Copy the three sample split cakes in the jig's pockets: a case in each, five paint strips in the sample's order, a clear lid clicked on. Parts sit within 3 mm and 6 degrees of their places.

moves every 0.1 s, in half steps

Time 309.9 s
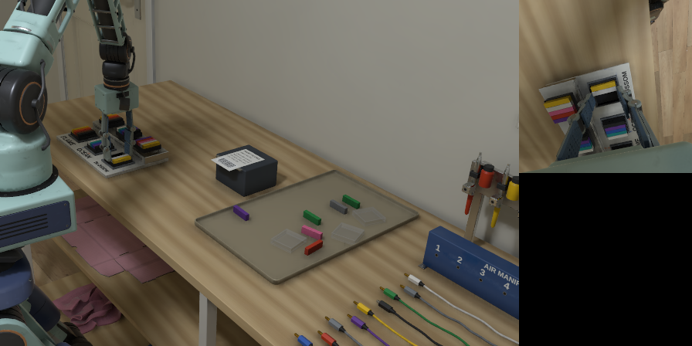C527 R419683630497600504423500436049e418547570

R500500498500500500508
hold
hold
hold
hold
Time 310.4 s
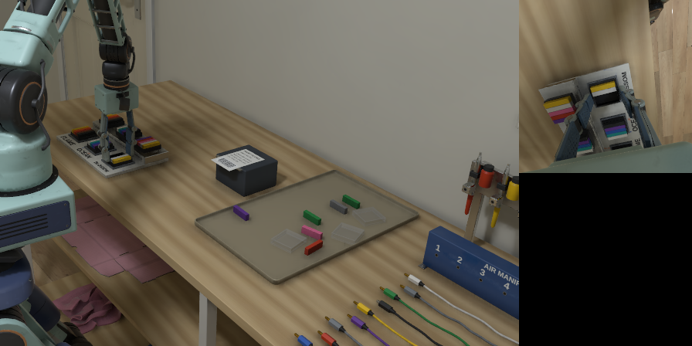C527 R419683630497600504423500436057e418547570

R500488502
R502474500500500500503
R504458496500504500500
R512446492500508500500
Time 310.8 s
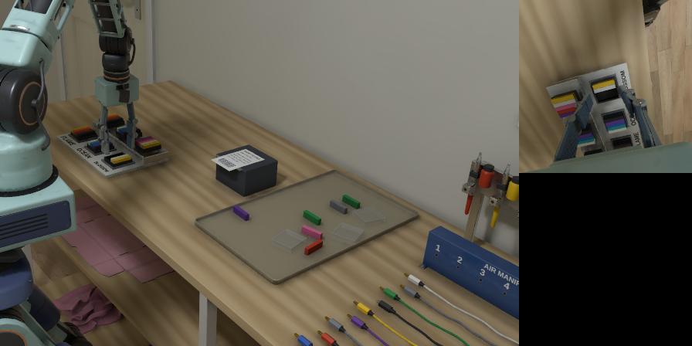C527 R419676629497600504422500437060e418543567

R536440480500514500500
R562446464498518500500
R582464454498522500500
R590484448498524500500
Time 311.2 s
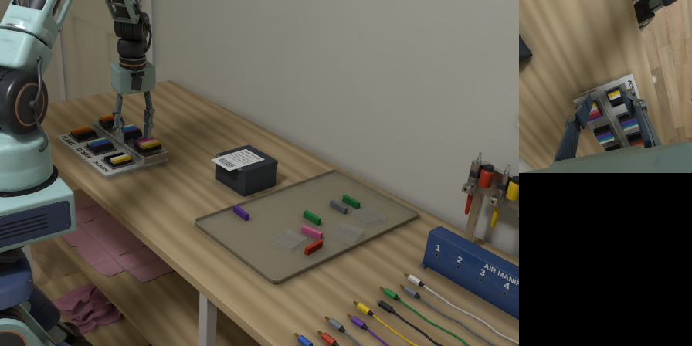C527 R434666621498600504414500449060e422535558

R594494444498526500500
R594498444498526500500
R596500446498526498500
R596502446498528498500
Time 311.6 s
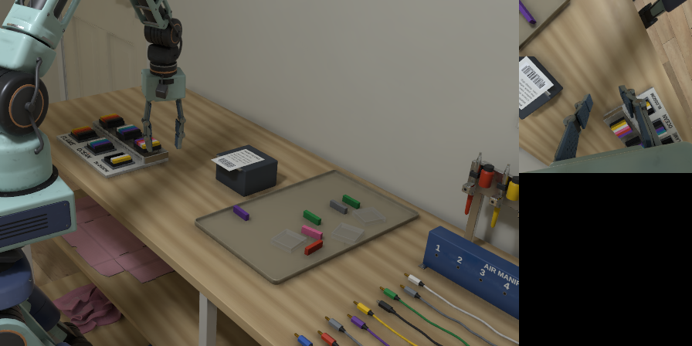C527 R454666608499600504405500468060e430532551

R594500446498528500500
R594500444498528500500
R596500446498530498500
R594500448498530498500e528504486
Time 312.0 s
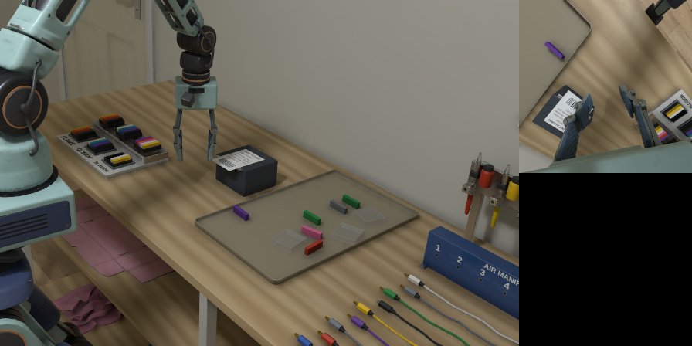C527 R475666596500600503401500490060e438532546

R594500446498530500500e530506486
R594500444498530500500
R594500444498530498500
R594500446500528498500
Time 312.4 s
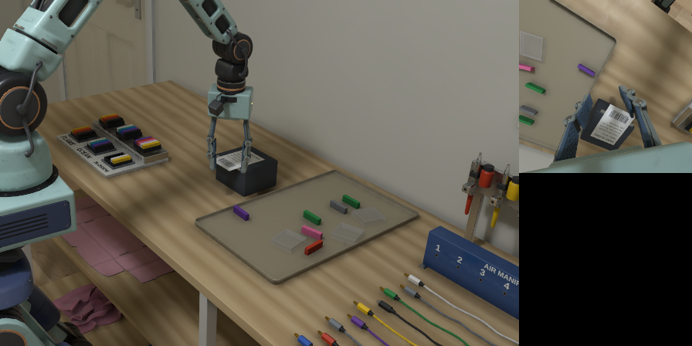C527 R495666584500600502401500513060e445534543

R594500446500528500500
R594502446498528500500
R594500446498528500500
R592500446498528500500
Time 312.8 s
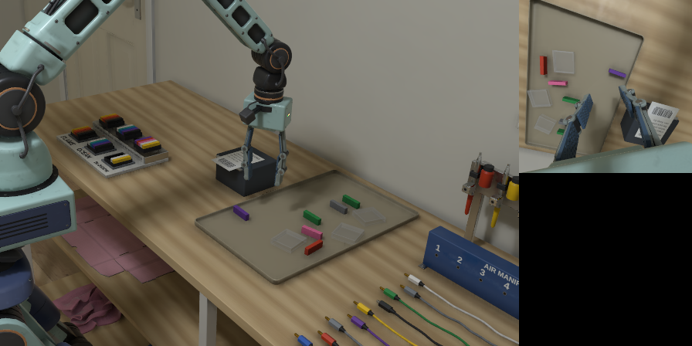C527 R516666572500600501406499534060e455539539

R594500444500526498500
R594504446500524498500
R590518448500524500500
R584534452498522500500
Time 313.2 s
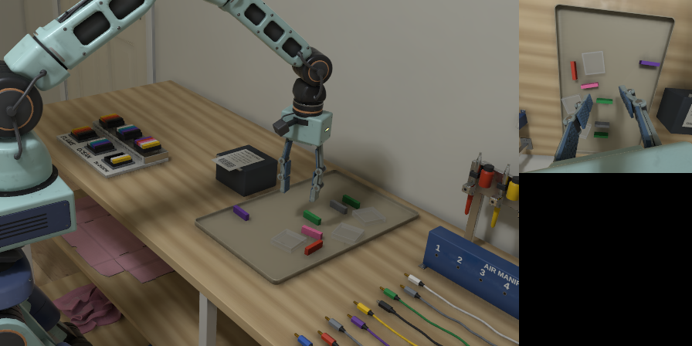C527 R536668560499600500414499551060e466548535

R562546464498518498500
R538550478500514498500
R520540490500508498500
R510526496500504498500
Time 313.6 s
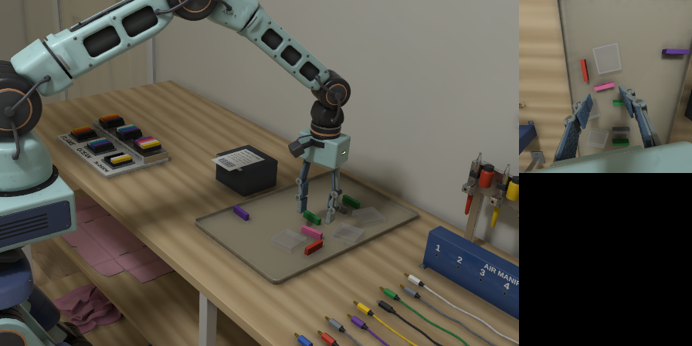C527 R544678555499600500419500558060e474559534

R502512498
hold
R500500500
hold
R500504500
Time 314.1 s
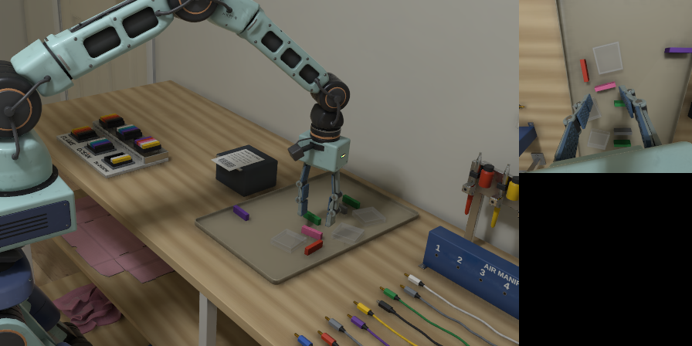C527 R544679555500600500419500559060e474559534

R500514502
R498526502
R498528502
R500522500
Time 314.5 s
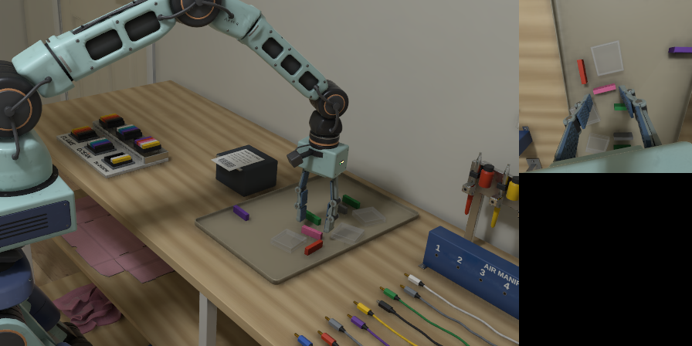C527 R544683555500600500419500559060e475562535

R502516500
R500510500
R500504500
R500502500
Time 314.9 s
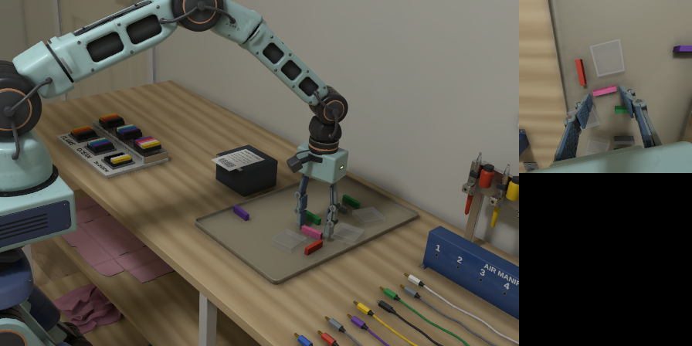C527 R544686555500600500419500559060e476564535

R500502500500500500486
hold
hold
hold
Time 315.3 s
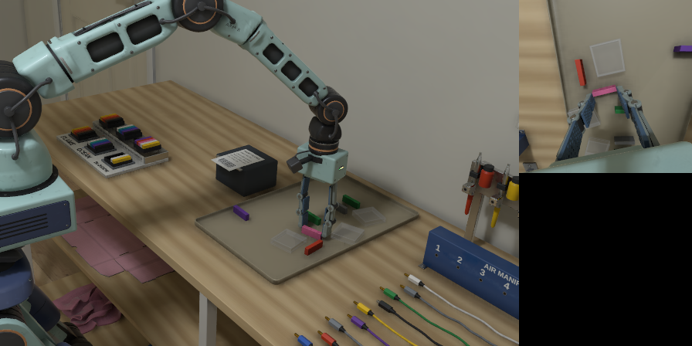C527 R544686555500600500419500559049e476564535

hold
R500500500500500500495
hold
hold
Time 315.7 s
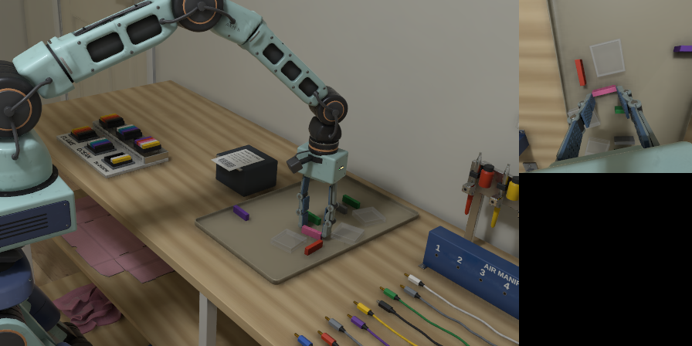C527 R544686555500600500419500559049e476564535

R500490500
R500480500
R500462502500498500500
R496448502500494500500e482468502
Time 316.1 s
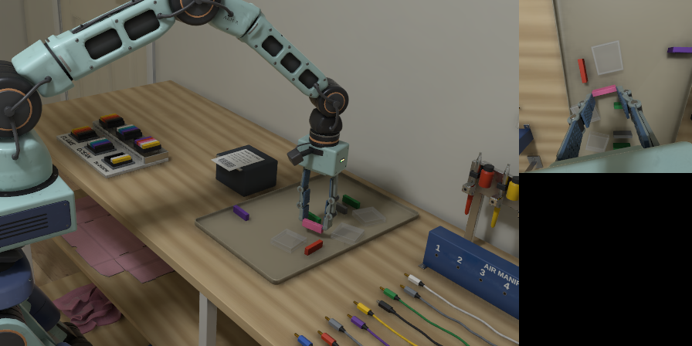C527 R544680555500600500418500558049e475561535

R484432510500488500500
R466424518500484500500
R444432534500482500500
R426452544498480502500
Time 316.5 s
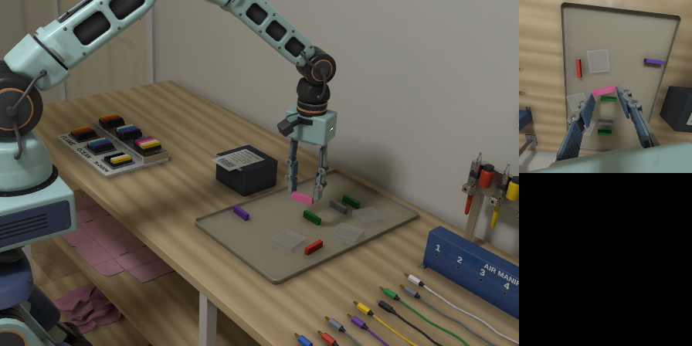C527 R534665561501600501412501547049e466548535

R414474552498476502500
R408490554500476502500
R408498554500476502500
R408500554500474502500
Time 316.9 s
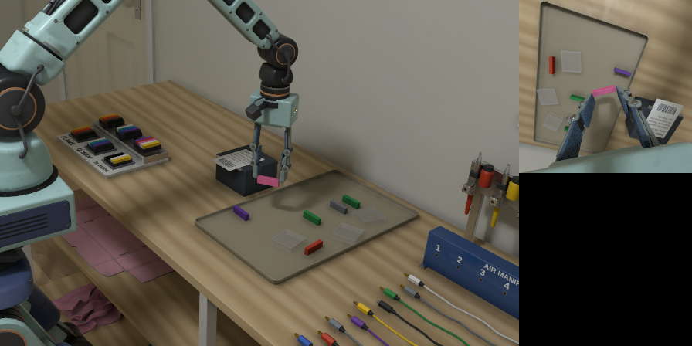C527 R515663573500600500405500530049e456539538

R408500554500474500500
R406500554500474500500
R406500554498472502500
R406500556498472502500
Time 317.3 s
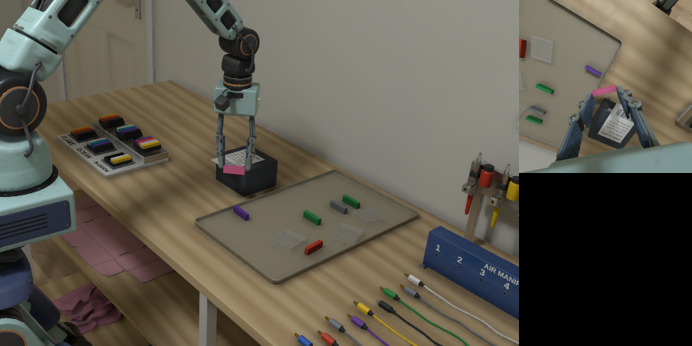C527 R494663585500600500400500509049e446534542

R408500556500472500500
R408498556502472500500
R408500554500472502500
R406500554500472502500
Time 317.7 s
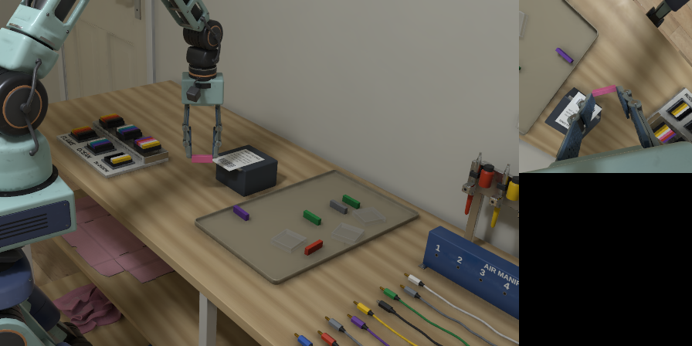C527 R474663597500600500401500488049e438532546

R406500554500472502500
R406500554500472502500e458500524
R410500554500474500500e458502526
R408500556502474500500
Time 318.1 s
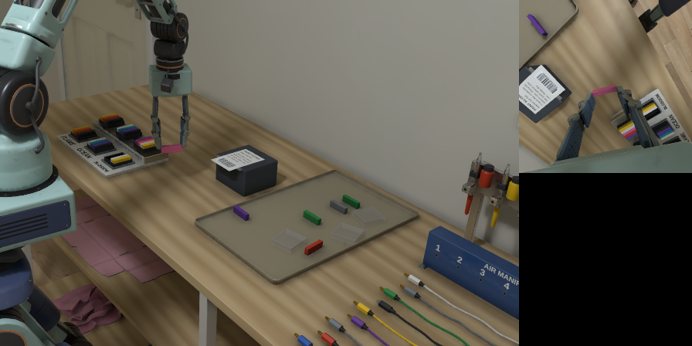C527 R454663610500600500406500467049e429532551

R406500554502474500500
R406500554500474500500
R406500554500476502500
R408506554500476502500
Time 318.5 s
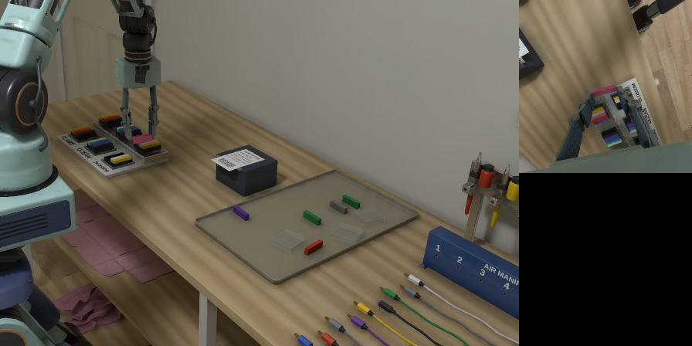C527 R433663622500600500413500450049e421534557

R414522552502478500500
R418540546502480500500
R440550534500482500500
R466552520500486500500
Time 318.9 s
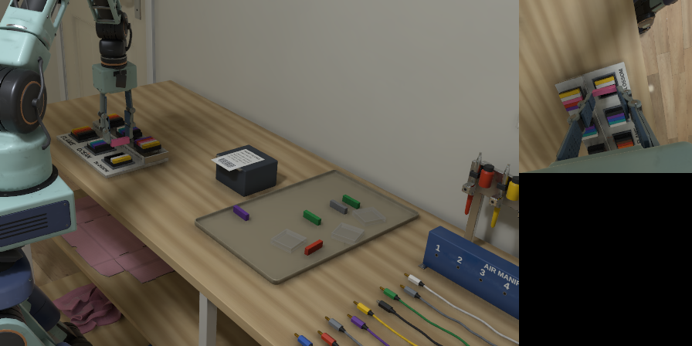C527 R418672631500600499422500438049e415541566

R484542510502492502500
R492528504502496502500
R498512502
R500504502
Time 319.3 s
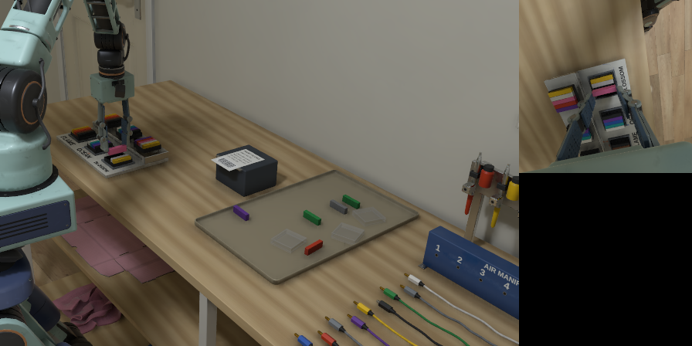C527 R417677632500600500424500435049e415545569

hold
R500500498
hold
R502502500
R502506500
R502512500
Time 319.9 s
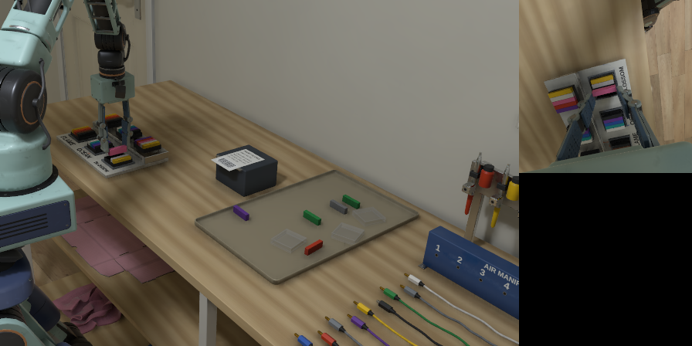C527 R417678632500600500424500435049e416546570

R502514500
R500514500
R500514500
R500514500500498498500
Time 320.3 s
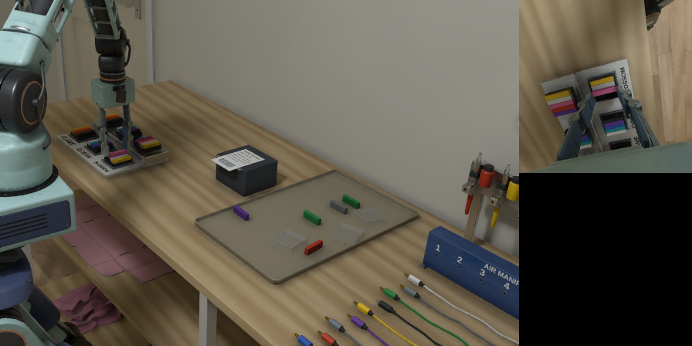C527 R417681632500600500424500435049e416548571

R500512500
R500508500
R502506498
hold
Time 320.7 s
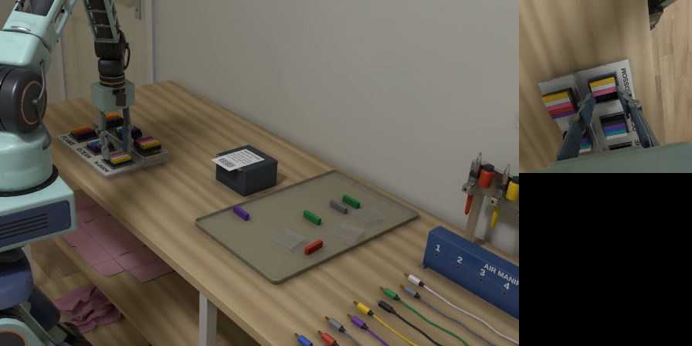C527 R417683632500600500424500435049e415549572

hold
R500500500
hold
R500500500500500500510
R500500500500500500508
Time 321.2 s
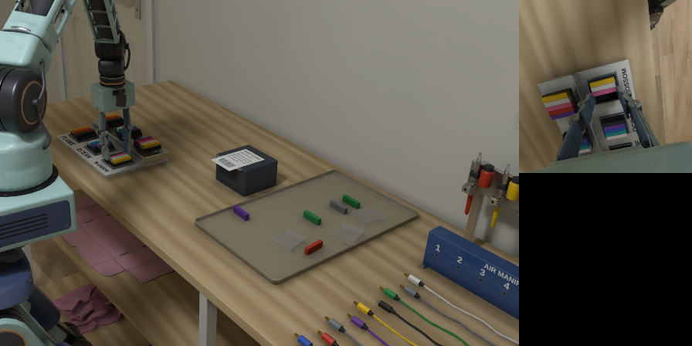C527 R417683632500600500424500435049e415549572

hold
hold
hold
hold
R500488500
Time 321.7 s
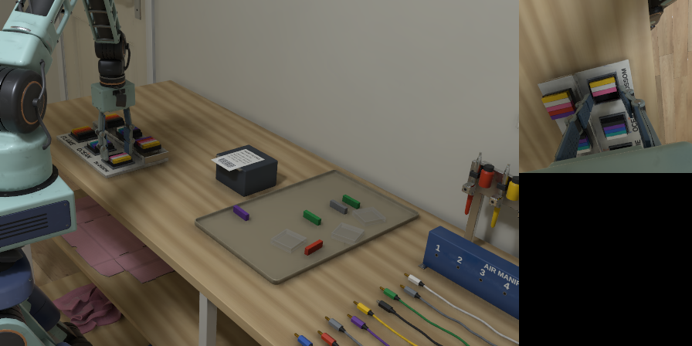C527 R417683632500600500424500435057e415549572

R500474498500500500503
R504458496
R512446492
R532442478
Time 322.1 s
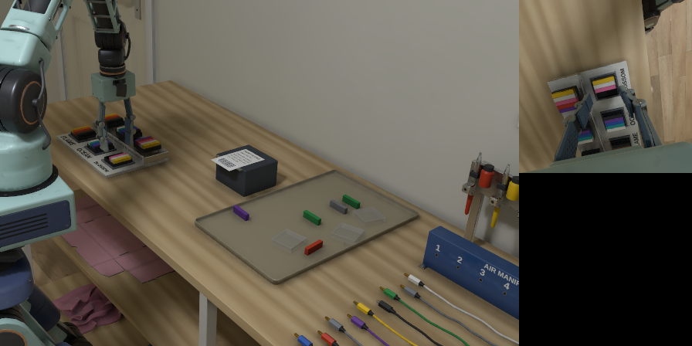C527 R418674631501600500424501435060e416543568

R554446460
R572462448
R582480442500498500500
R588494440e536478464
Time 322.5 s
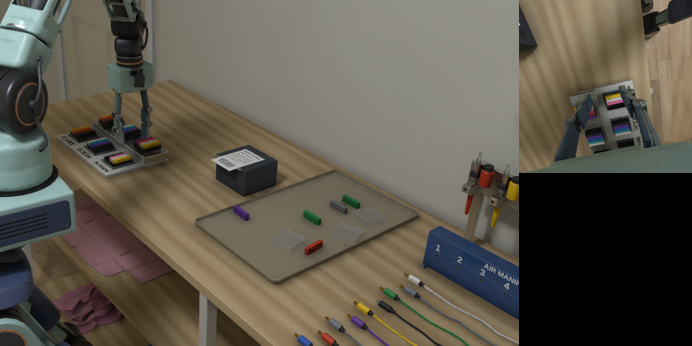C527 R433666620500600501425501434060e423535557

R588498438498498500500
R586500438498498500500
R586500438
R586500438498498500500
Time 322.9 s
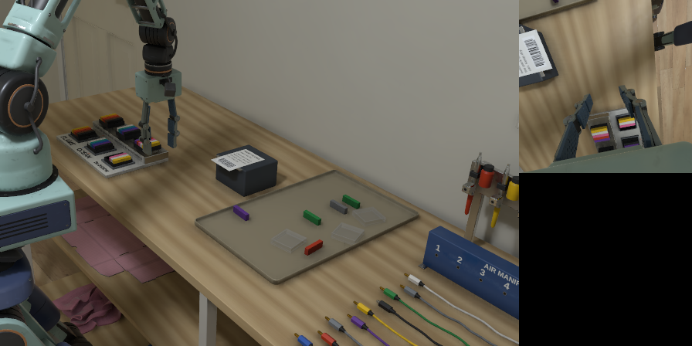C527 R452666606500600500426500433060e432531550

R586500438
R586500438500498500500
R586500438500498498500
R586500438500498498500
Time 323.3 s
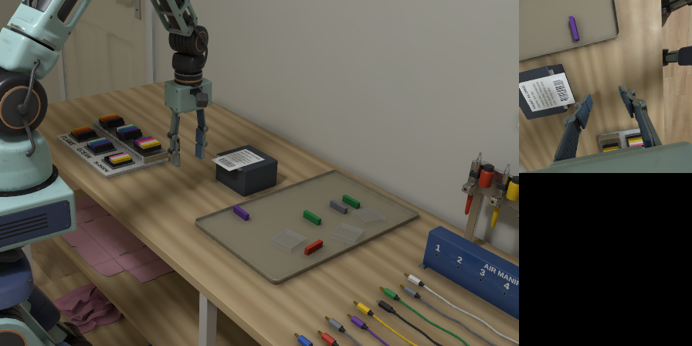C527 R470666592500600501427500432060e441530541

R588500436
R588500436498498500500
R586502438
R584502440500498500500
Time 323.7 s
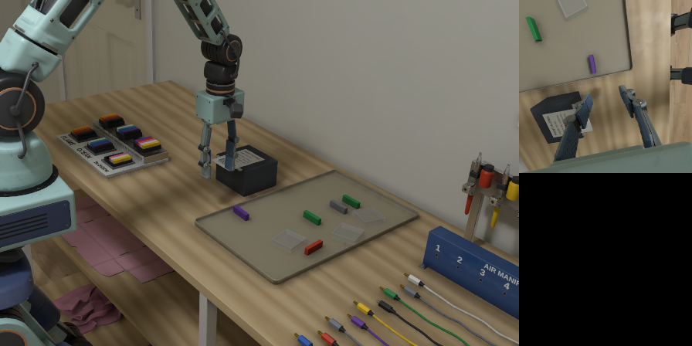C527 R489666578500600500428500431060e450532533

R586500438500498498500e534510470
R586500436500498498500e532512472
R586500438
R586500438500498500500
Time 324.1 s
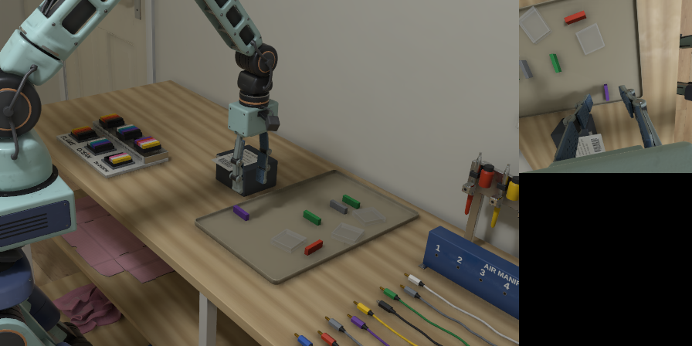C527 R508666564500600500429500430060e458534526

R586500436
R586500438
R586504438498498498500
R582518440
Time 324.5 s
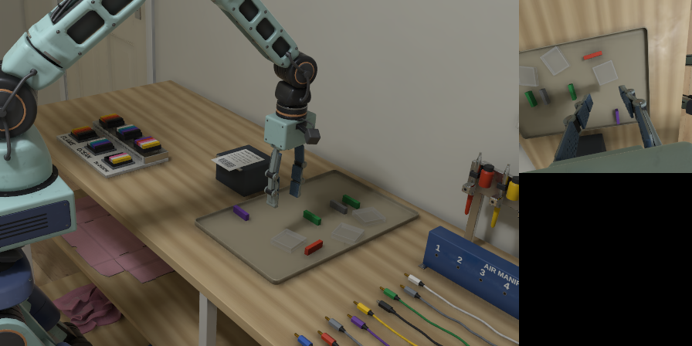C527 R527666550499600500430500429060e467541519

R576532446
R558546460
R536550474500498498500
R516540488
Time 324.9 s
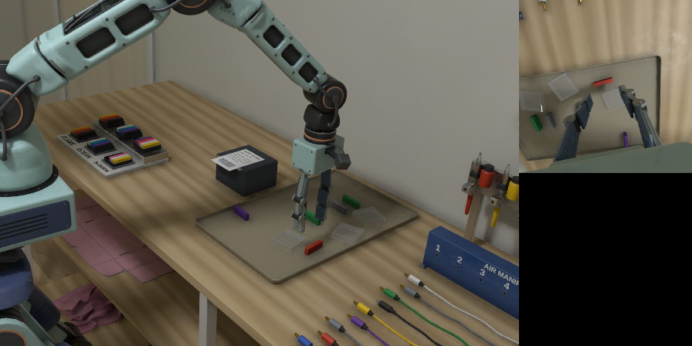C527 R540675541499600500431499428060e476551515

R508526494
R502514498
hold
hold
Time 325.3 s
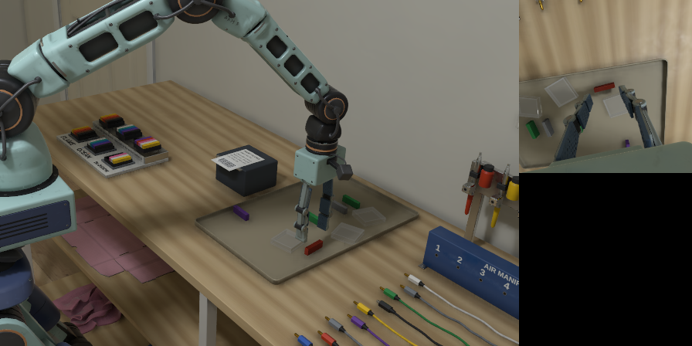C527 R541679540500600500431500428060e478553515

hold
R500512502
R500526502
R498528500
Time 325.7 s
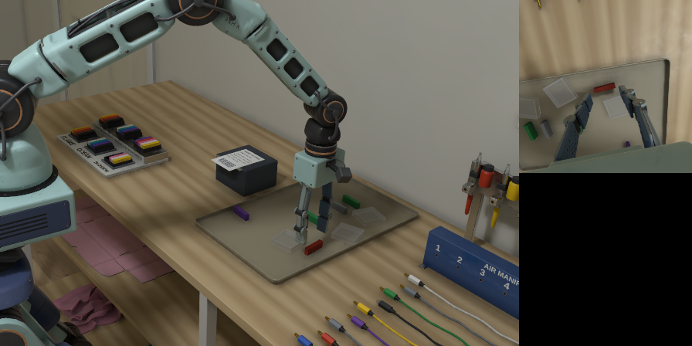C527 R540682540500600500431500428060e479555515

R498522500
R500516500
R500510500
R500506500
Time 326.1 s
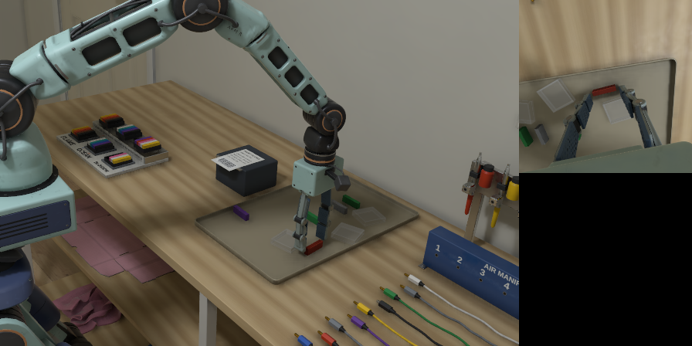C527 R540685540500600500431500428060e480557515

hold
R500502500
R500500500500500500486
hold
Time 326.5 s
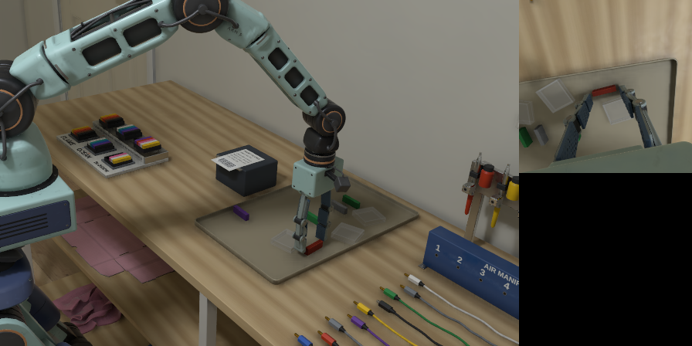C527 R540686540500600500431500428059e480557516

hold
hold
hold
R500500500500500500495
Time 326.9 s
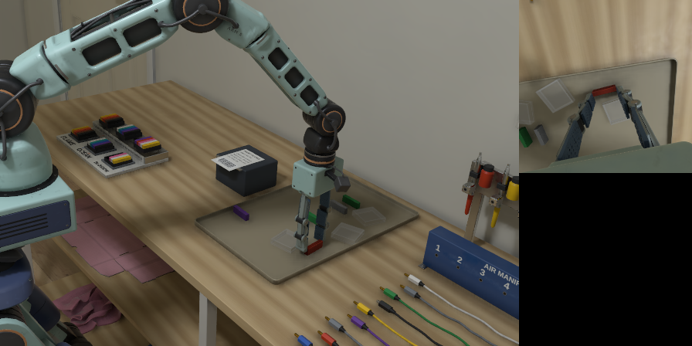C527 R540686540500600500431500428049e480557516

hold
hold
R500492500
R500480500
R498464502
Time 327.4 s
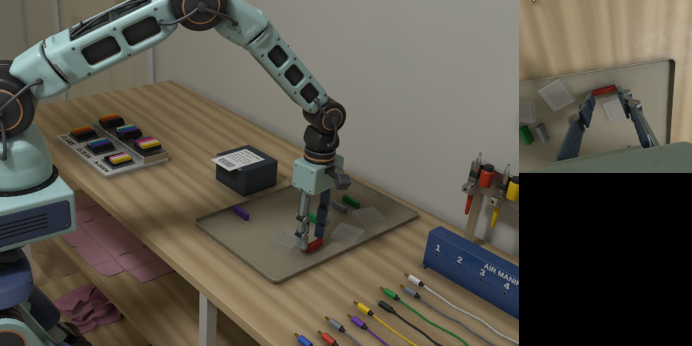C527 R540684540500600500431500428049e479556515

R492450504
R478436516
R458434532500502500500
R436450548
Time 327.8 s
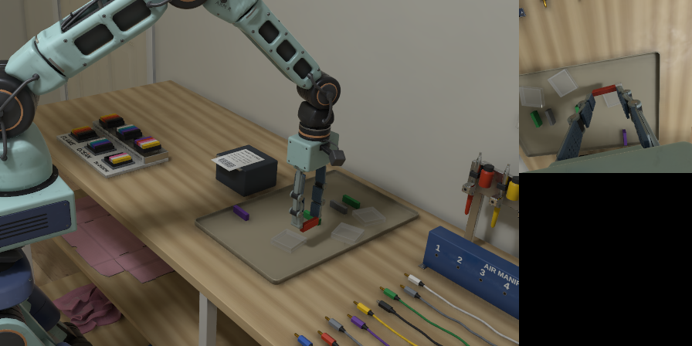C527 R537673543501600500430501428049e472546516

R420470560500502502500
R414486564e456464536
R414494564500502502500e456470540
R412500564
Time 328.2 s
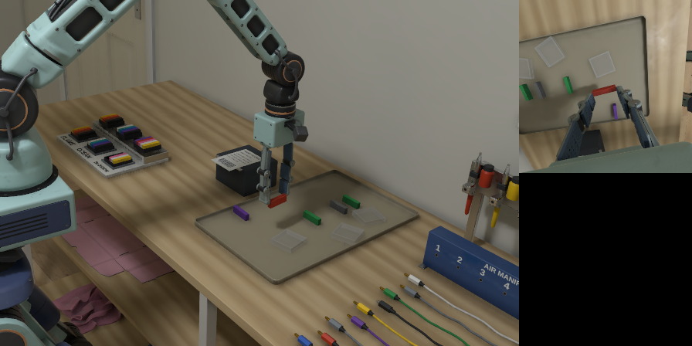C527 R517667557501600500429500429049e462537523

R412502564
R412500564500502502500
R412498564
R412500564500502500500
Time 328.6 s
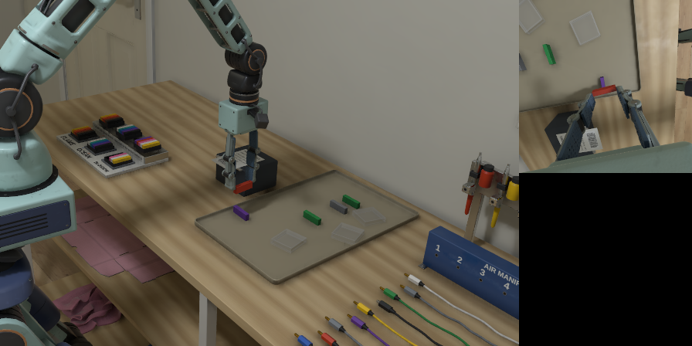C527 R500667570500600500428500430049e454533531

R412500566500502500500
R412500564500502502500
R412500564502502502500
R412500564
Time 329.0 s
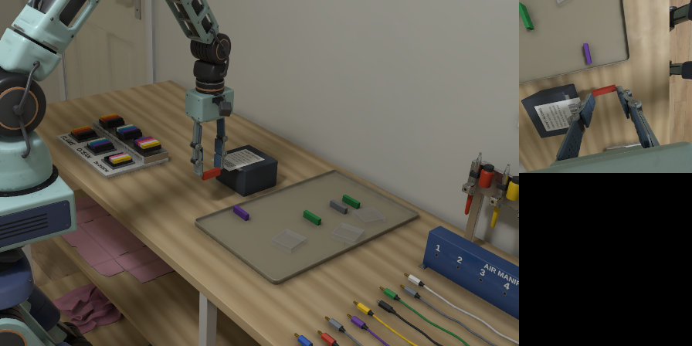C527 R479667586500600500427500432049e445531539

R412500564500502500500
R412500564
R412500564500502502500
R410500564
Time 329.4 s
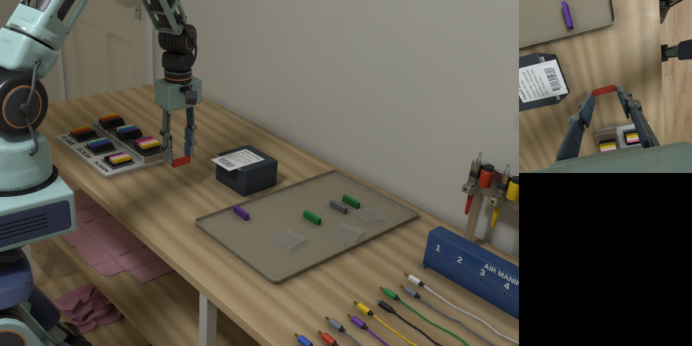C527 R460667600500600500426500433049e436532547

R412500564502502500500
R412500566502502500500
R412500564500502502500e452514538
R412500564500502502500e450516538
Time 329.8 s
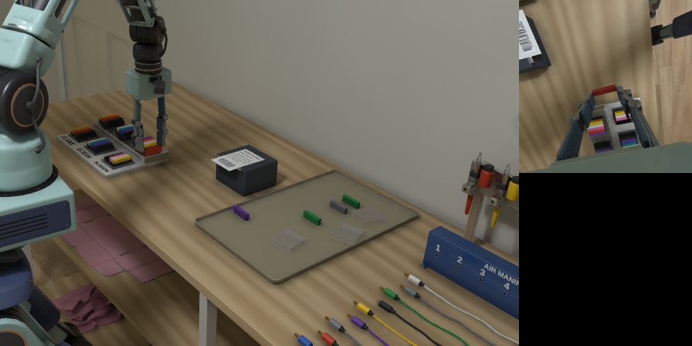C527 R440667615500600500425500434049e426534556

R410502564502502500500e454518536
R412510562
R418520560
R436532548
